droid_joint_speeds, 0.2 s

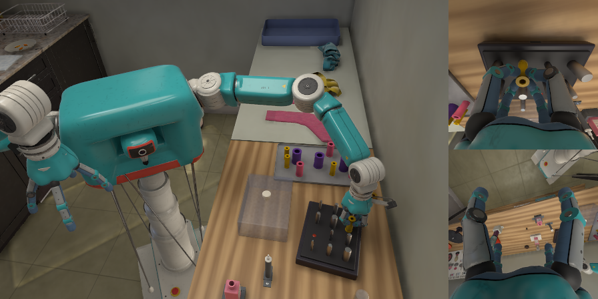R joints 119 42 -70 65 115 -115 -34, 468 -136 485, 0 0 -100, 0 100 0, 126, tips 0 -73 123, 72 0 123, 0 72 123, -72 0 123. L joints 76 75 -97 64 -70 69 5, 497 561 96, -1 0 -100, 99 10 -1, 16, tips 0 14 122, 15 0 122, 0 -16 122, -14 0 121. Torso joints 452. Base. Camera 989 54 969, -73 19 -66, 31 95 -8

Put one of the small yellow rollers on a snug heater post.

[0.00, -0.01, 0.00, -0.01, 0.00, 0.00, -0.01, 0.00, 0.000, 0.000, 0.000, 0.000, 0.000, 0.000, 0.000, 0.000, 0.000, 0.000, 0.000, 0.000, 0.00, -0.01, 0.00, -0.02, 0.00, 0.00, -0.01, 0.85, 0.000, 0.015, 0.002, 0.006, 0.000, 0.002, 0.000, -0.012, 0.004, -0.007, 0.000, 0.002, 0.000, 0.000, 0.000, 0.00]
